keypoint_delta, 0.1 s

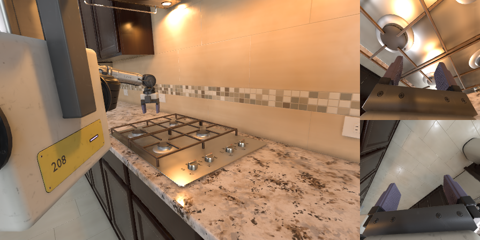R -10 110 -149, 0 100 0, -6 0 -100, 94. L -182 225 1085, 0 100 1, 99 0 -14, 69. Base. Camera 1289, -2 26 97, 100 6 0

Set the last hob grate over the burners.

R500500500 L495480463499499498499499498 B500500500
